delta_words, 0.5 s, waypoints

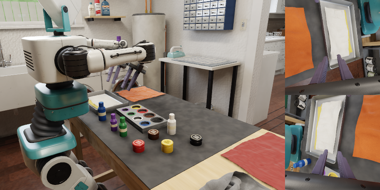R -106 344 1188, -47 86 -20, 71 50 49, 32. L -219 344 1353, -33 86 -39, -71 -50 -49, 32. Base. Camera 448, -1 31 95, 100 3 0

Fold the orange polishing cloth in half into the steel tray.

R right 107 down 20 away 98 tipaway 17 cw 2 tipright 18 open 11 L right 113 down 20 away 87 tipaway 15 tipright 19 open 12 B500500500
